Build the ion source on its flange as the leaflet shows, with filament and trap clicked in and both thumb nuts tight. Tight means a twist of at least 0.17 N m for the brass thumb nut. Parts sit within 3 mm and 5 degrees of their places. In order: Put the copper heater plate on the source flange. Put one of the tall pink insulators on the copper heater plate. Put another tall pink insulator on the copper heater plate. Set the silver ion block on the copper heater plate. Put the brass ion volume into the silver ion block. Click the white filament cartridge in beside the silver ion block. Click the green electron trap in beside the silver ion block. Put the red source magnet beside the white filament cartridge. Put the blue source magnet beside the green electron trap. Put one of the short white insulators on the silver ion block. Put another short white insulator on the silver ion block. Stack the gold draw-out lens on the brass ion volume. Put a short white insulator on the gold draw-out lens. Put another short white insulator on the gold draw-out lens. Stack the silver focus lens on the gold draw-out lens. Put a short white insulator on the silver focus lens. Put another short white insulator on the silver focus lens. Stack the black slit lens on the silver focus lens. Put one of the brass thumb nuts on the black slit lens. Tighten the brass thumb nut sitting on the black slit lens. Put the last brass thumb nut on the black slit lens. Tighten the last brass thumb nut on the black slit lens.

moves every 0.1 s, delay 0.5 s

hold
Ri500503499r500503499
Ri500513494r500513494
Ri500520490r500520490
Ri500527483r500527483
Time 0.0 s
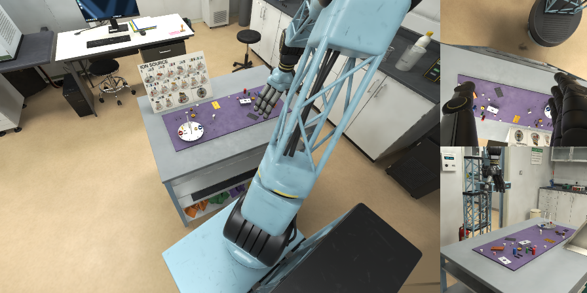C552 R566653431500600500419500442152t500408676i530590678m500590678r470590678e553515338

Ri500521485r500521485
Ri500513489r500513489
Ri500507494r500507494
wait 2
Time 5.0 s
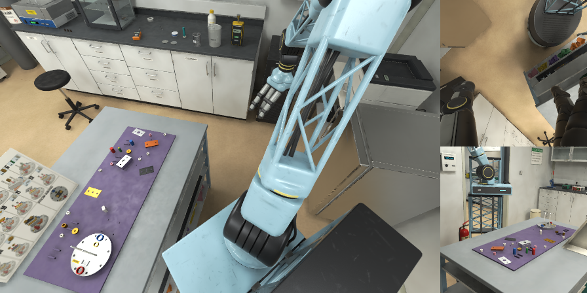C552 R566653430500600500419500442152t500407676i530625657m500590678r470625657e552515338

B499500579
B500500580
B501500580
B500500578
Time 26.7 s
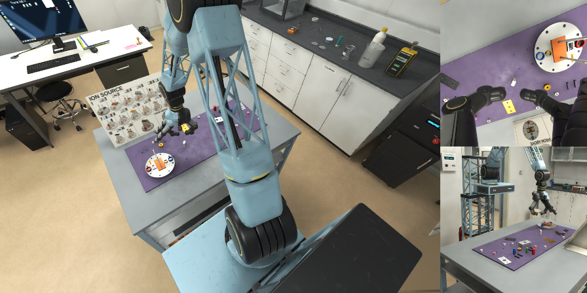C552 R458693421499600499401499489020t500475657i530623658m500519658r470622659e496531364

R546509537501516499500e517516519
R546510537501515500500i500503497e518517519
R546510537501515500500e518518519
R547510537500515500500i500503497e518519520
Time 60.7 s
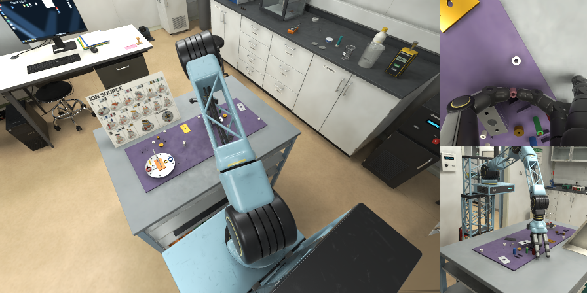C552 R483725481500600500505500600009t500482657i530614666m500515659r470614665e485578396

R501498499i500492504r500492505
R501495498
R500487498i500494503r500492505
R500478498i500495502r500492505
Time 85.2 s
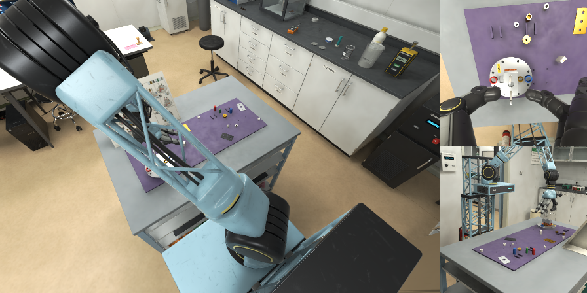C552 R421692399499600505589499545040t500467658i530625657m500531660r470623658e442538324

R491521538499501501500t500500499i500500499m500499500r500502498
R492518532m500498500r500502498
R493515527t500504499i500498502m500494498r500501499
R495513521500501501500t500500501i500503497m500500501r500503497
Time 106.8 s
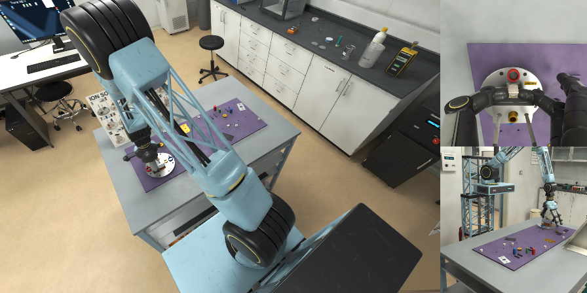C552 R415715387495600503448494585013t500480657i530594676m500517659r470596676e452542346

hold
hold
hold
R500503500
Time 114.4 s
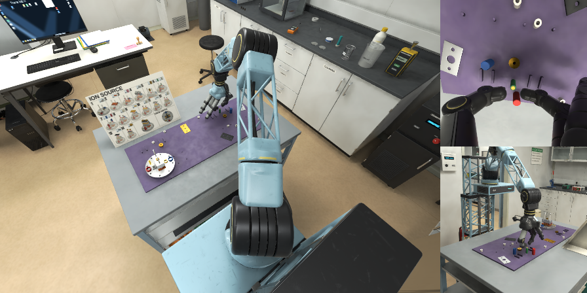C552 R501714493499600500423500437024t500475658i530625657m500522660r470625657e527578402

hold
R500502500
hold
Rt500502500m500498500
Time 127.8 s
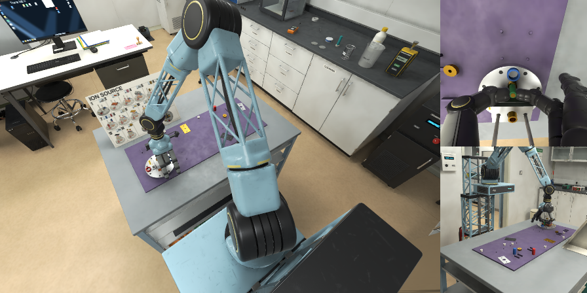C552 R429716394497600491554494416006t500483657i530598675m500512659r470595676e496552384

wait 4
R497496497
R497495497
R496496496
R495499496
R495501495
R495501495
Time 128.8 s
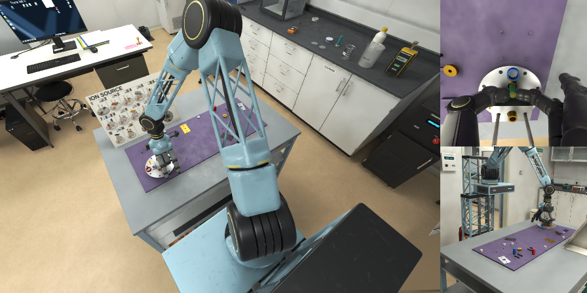C552 R429715394497599490555493416006t500482657i530598675m500512659r470595676e496552384

R495502495
R496503496
R496503496
R496504496
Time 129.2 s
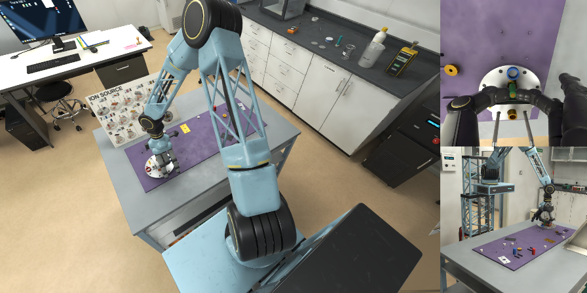C552 R428715394497599490554493416006t500482657i530598675m500512659r470595676e496552383

hold
hold
hold
hold
hold
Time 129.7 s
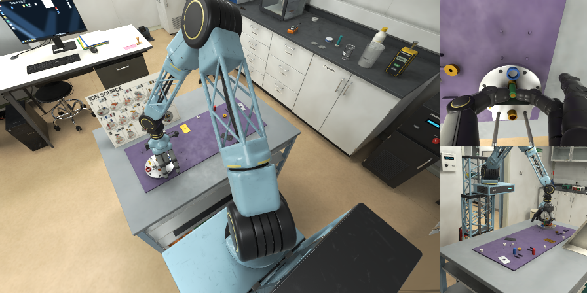C552 R428715394497600491554494416006t500483657i530598675m500512659r470595676e496552384

R496501496
R496499496
R496498497
R496496497
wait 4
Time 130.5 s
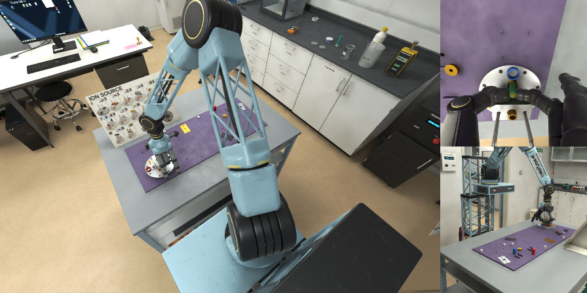C552 R429715394497599490554494416006t500482657i530598675m500512659r470595676e496552383

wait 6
R495499497
hold
R494500496
R494501495
R494502495
R494503496
hold
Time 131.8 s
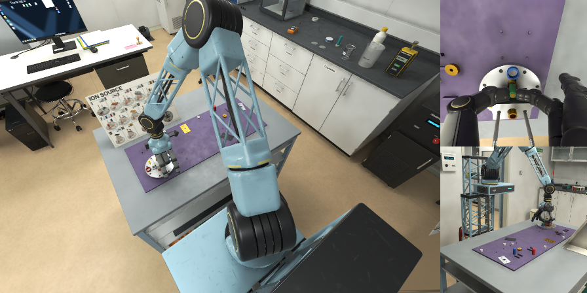C552 R428715394497599490554493416006t500483657i530598675m500512659r470595676e496552384

R495504496
hold
R495504495
hold
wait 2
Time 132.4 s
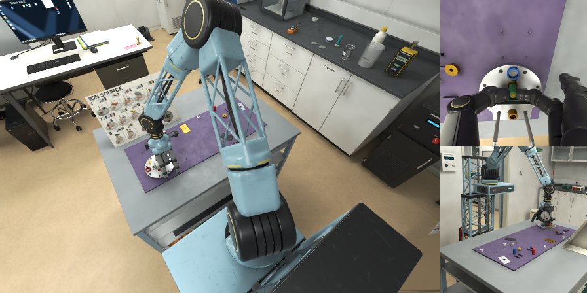C552 R428715394497599491554494416006t500483657i530598675m500512659r470595676e496552384

hold
R495502496
R495500496
R495498496
R495497496
R496497497
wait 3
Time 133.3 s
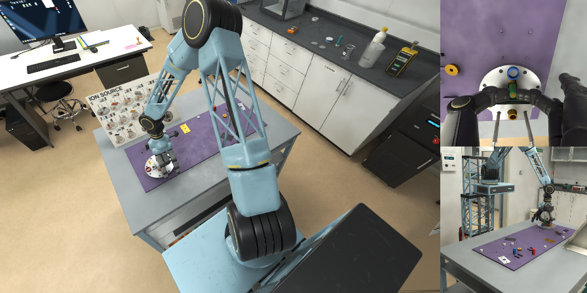C552 R428715394497599491554494416006t500483657i530598675m500512659r470595676e496552383

hold
hold
hold
hold
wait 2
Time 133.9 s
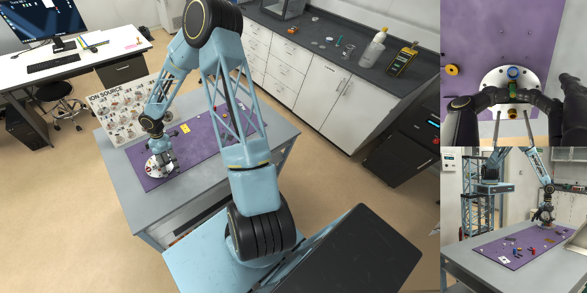C552 R428715394497599490554493416006t500482657i530598675m500512659r470595676e496552383

R495499496
R495500496
R494500495
R494501495
R493502495
R494503495
R494503495
R494504495
R494505495
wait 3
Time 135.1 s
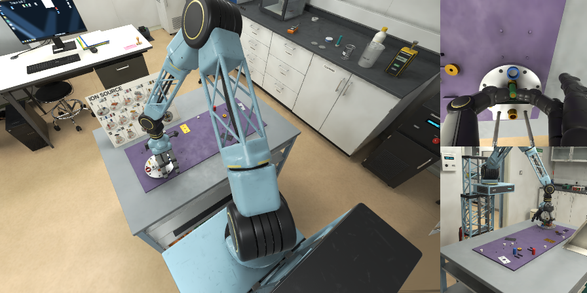C552 R428715394497599490554494416006t500483657i530598675m500512659r470595676e496552384

hold
hold
R494502495
R494500495
R494498495
R495497496
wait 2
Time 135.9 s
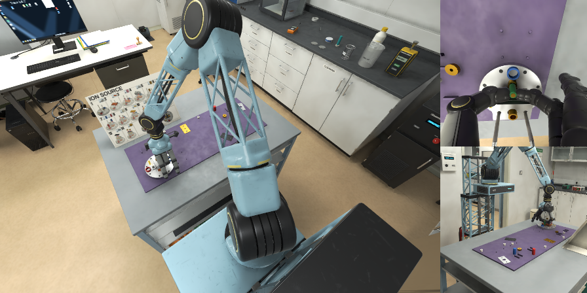C552 R428715394496599491554494416006t500483657i530598675m500512659r470595676e495552384

R495498496
hold
hold
hold
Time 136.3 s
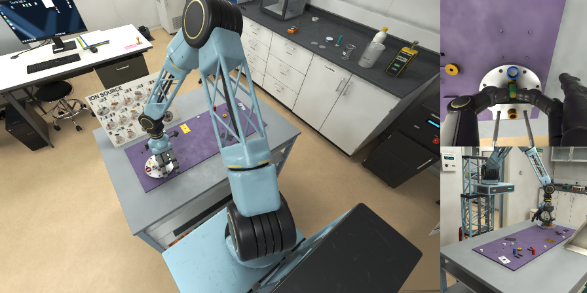C552 R428714394497599490554493416006t500483657i530598675m500512659r470595676e496552383

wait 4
R494499496
R493499495e491497495
R493500494
R492501494
R492502494
R493503494
hold
R494504495
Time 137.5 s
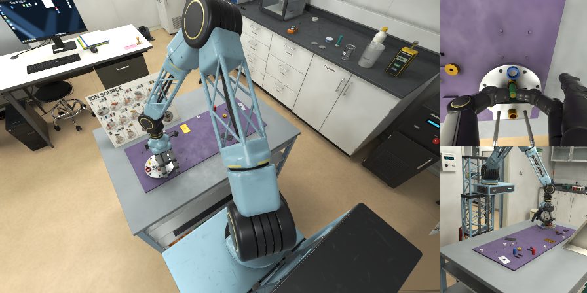C552 R428715394497599490554493416006t500482657i530598675m500512659r470595676e495552383

R494505495
hold
hold
hold
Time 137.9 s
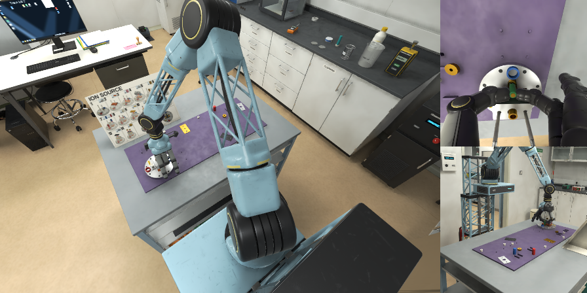C552 R428715394497599490554494416006t500483657i530598675m500512659r470595676e495552383

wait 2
R495503496
R497502496
R498501497
R499500498
R500499499
R501499500
hold
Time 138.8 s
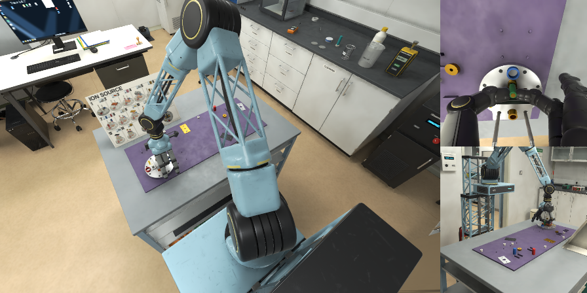C552 R428715394496599490554494416006t500483657i530598675m500512659r470595676e495552383

R500499499
hold
hold
hold
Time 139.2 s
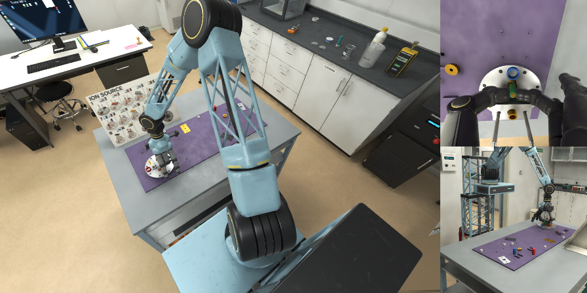C552 R429715394497599490554494416006t500483657i530598675m500512659r470595676e496551383

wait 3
R499500500
R499501500
hold
R500502500
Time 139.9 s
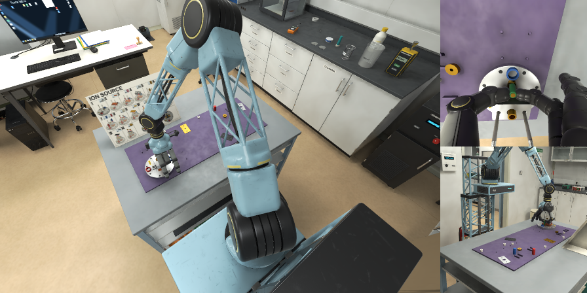C552 R429715394497600491555494417006t500483657i530598675m500512659r470595676e496551383

R500502500
R499503499
R499503499
hold
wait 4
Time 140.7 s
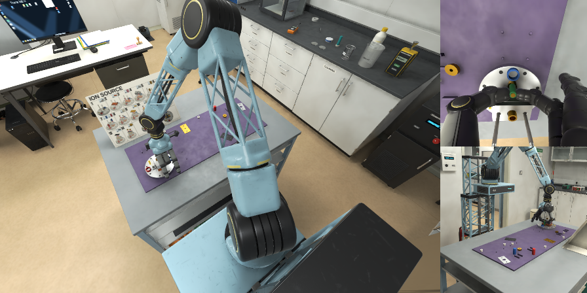C552 R429715394497600491555494417006t500483657i530598675m500512659r470595676e495552383

R499503499
R499505499501499499500
R499507499
R499506499501499498500
hold
R500504499500500499500
hold
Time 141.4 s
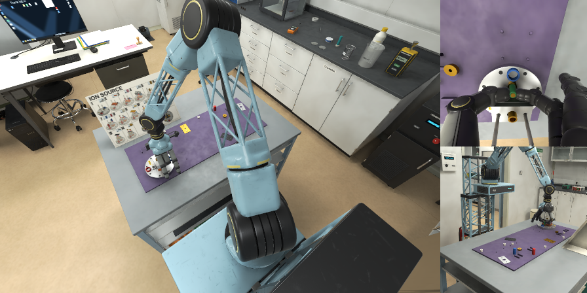C552 R429716394497600491555494417006t500483657i530598675m500512659r470595676e494552384

hold
R500503499
R500501499
R500499499
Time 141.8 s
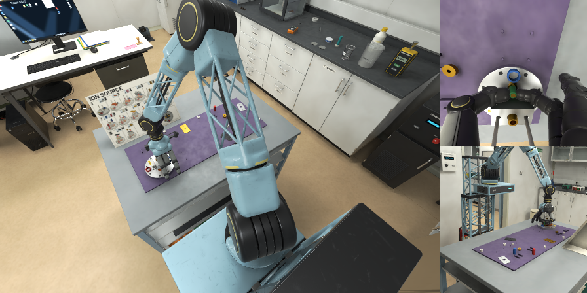C552 R429717395499600492555494417006t500483657i530598675m500512659r470595676e493552383

R500498499
hold
hold
hold
hold
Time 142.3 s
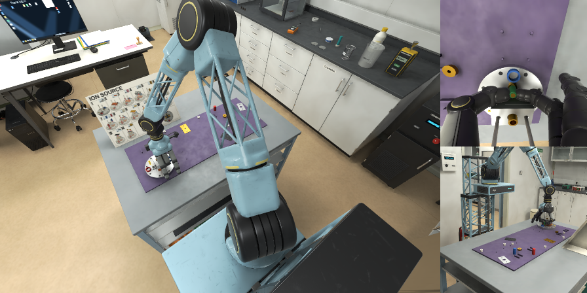C552 R429717394499600492555494417006t500483657i530598675m500512659r470595676e493552383

hold
R500500499
R500501499t500508496i500499500m500487493
Rt500503499m500495498
Rt500499500i500501500m500500501
Ri500501500m500501500
Rt500499500
R499500500t500499500m500501500
Rt500497500m500503500
Rt500493501i500509495m500508500r500510495
Rt500493501i500515491m500508500r500519489
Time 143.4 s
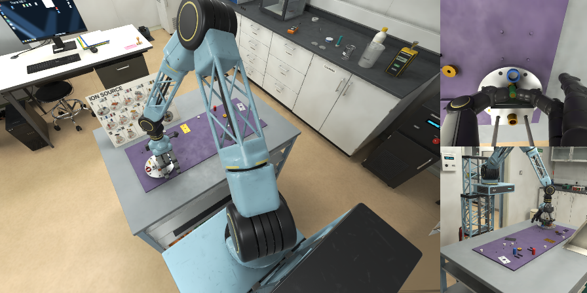C552 R429717394499600492555494417009t500481658i530599675m500513660r470595676e493552383

Rt500494501i500519487m500505500r500520488
Rt500495500i500516488m500501500r500518488
Rt500497500i500511491r500511492
Ri500507494r500508494
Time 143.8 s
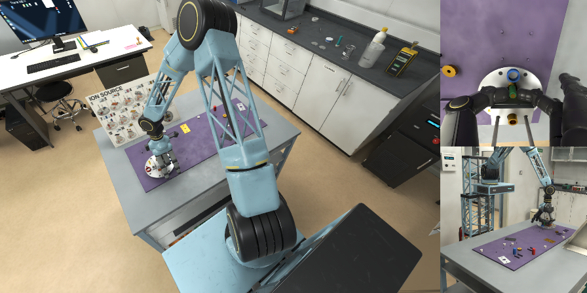C552 R429717394499600492555494417018t500477658i530603673m500518660r470600674e493552383

R500500500
R501498501t500500501i500502498
R501487501r500501499
R501476502t500501501
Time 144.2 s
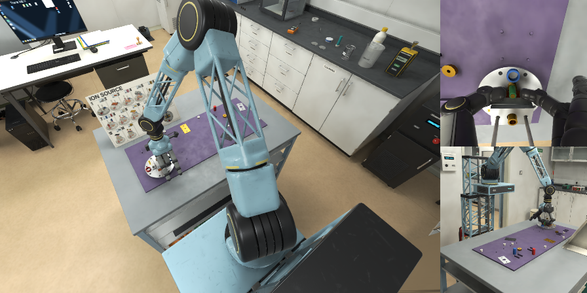C552 R429717394499600492555494417025t500473657i530620660m500521660r470620661e493552383

R505473507500503500500
R510478516500507500500t500499500m500503500
R518489530500512500500m500504500
R524498540501516500500t500499499
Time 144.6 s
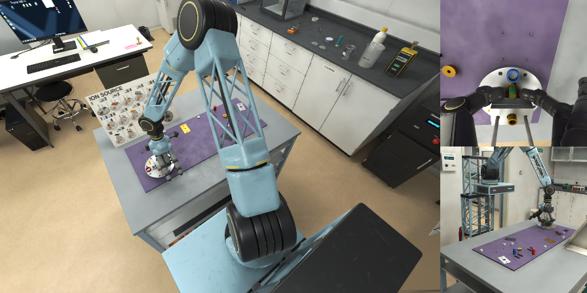C552 R429715394499600492555494417025t500473658i530624657m500521660r470624657e494551382

R528504546501519499500
R529504548501520499500
R529503549501521499500
R530503549501521500500
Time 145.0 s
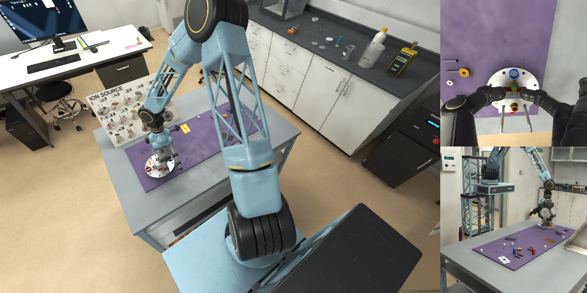C552 R433706401498600492548494412027t500473658i530624657m500523660r470625657e501546380

R529504549502521500500
R530504549502520499500
R529503549502520499500
R529503549501520499500
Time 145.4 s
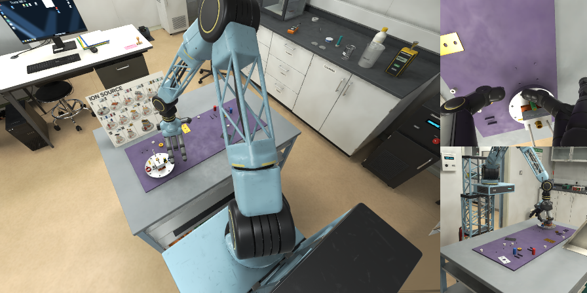C552 R445708420497600494522495402029t500472658i530624657m500525660r470625657e508549384

R529503549501520499500
R529504549501520499500
R529504549502520499500
R529504549502521499500
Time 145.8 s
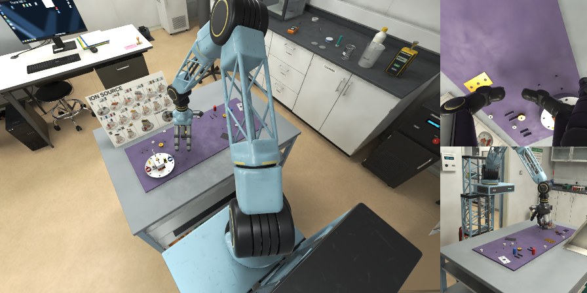C552 R457709439497600496493496400029t500472657i530624657m500525660r470625657e514553388

R529503548501520499500
R529503548501520498500
R529503547501519498500
R526504545501519499500
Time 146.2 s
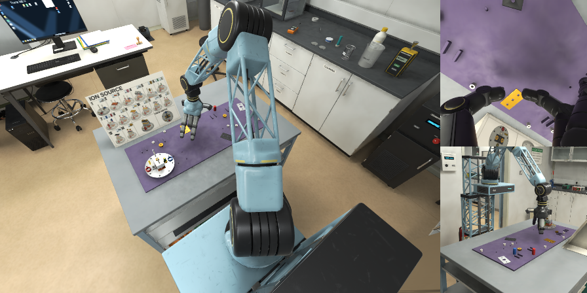C552 R469711459497600498465497407029t500472657i530624657m500525660r470625657e518560393

R524503541501517499500
R522503536501515499500
R517502530501512499500
R515502524501510499500
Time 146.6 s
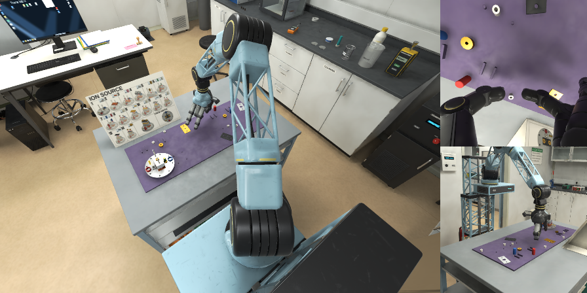C552 R480712479498600499440498420029t500472657i530624657m500525660r470625657e519570398

R511501519501508499500
R508501514501506499500
R504500508
hold
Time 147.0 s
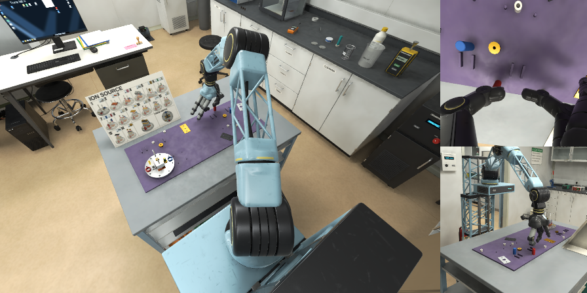C552 R489713493499600499424498435029t500472657i530624657m500525660r470625657e521580403

hold
hold
hold
R500509499
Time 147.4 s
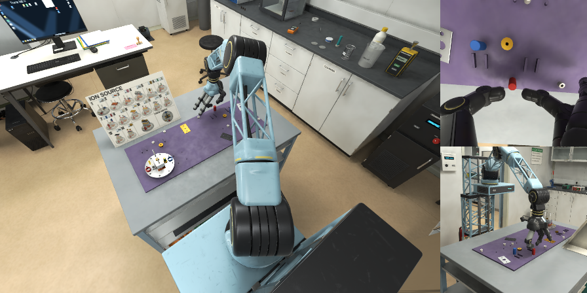C552 R493714500500600499418499442029t500472657i530624657m500525660r470625657e520585405

R499518499
R499521499
R499515500
R500507500
hold
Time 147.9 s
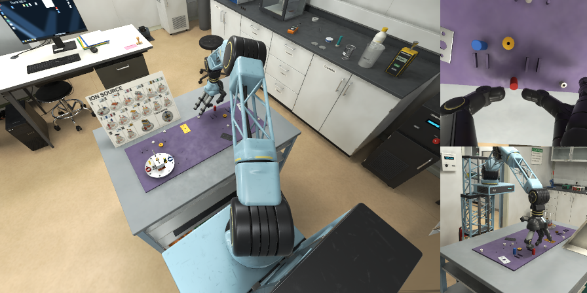C552 R493714500500600500419500442029t500472657i530624657m500525660r470625657e520585405

R500500500
Rt500503500m500498500
Rt500506500m500495500
hold
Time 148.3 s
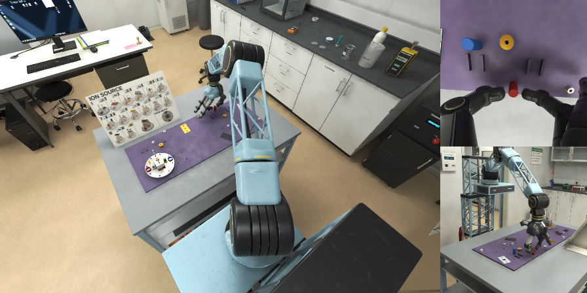C552 R493721499500600500419500442029t500472657i530624657m500525660r470625657e520589406

Rm500495500
Rt500503500m500495500
Rm500495500
Rt500503500m500495500
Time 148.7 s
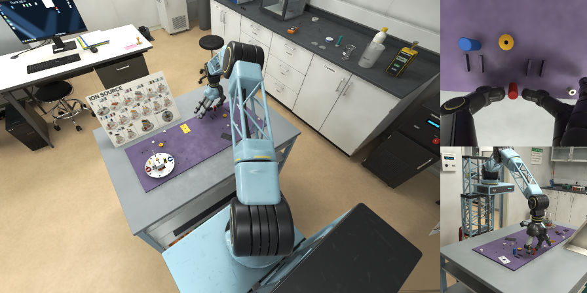C552 R493721499500600500419500442027t500474657i530624657m500524660r470625657e520589406

Rt500500499m500498499
Rt500503498i500496503m500493496r500496504
Rt500506496i500493506m500488493r500493506
Rt500508496i500492506m500487493r500493506
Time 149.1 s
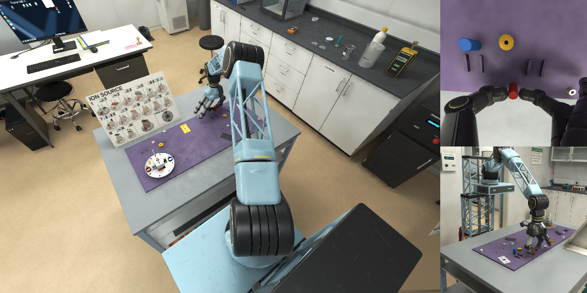C552 R493721499500600500419500442016t500478658i530624657m500518660r470625657e520589406

R500499500t500509496i500492506m500487493r500492506
Ri500492506r500492506
Ri500492505r500492506
Ri500492505r500492505
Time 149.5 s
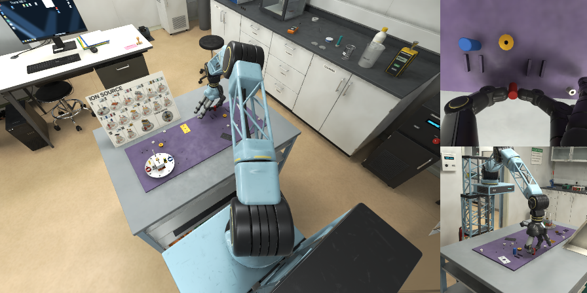C552 R493721499500600500419500442013t500479657i530621660m500515659r470621660e520589406

Ri500492505r500492505
Ri500493504r500494504
Ri500493504r500493504
R500497500i500493504r500496502
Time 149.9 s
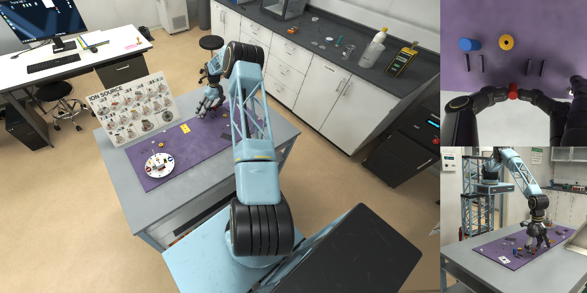C552 R493721499500600500419500442012t500480657i530611667m500515659r470612667e520589406

R500493500
R500485500i500495503r500498501
R499476499500501500500
R495472493500503500500r500497501
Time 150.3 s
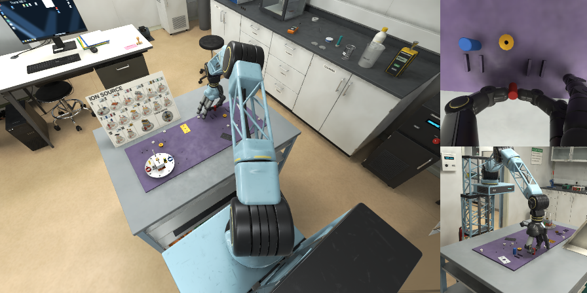C552 R493721499500600500419500442012t500480657i530601673m500515659r470602674e520589406

R488474483500507500500
R479481470500512500500
R472486460500516500500r500497501
R467489454499518500500
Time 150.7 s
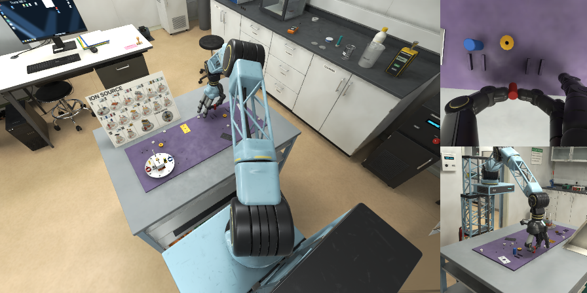C552 R493716499500600500418500442012t500480657i530596676m500515659r470600675e520585405

R467489452499518500500
R467489453499518500500
R467489453499519500500
R466489453499519500500
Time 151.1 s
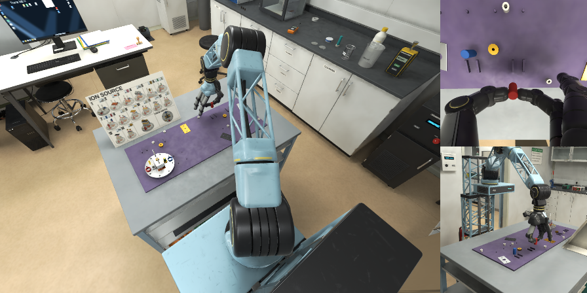C552 R485708489500600501411500455012t500480657i530595676m500515659r470597675e516571399

R466489452499519500500e468472473
R466489452499518500500e468474472
R467489452499518500500e470476472
R467490453499519499500e473479471
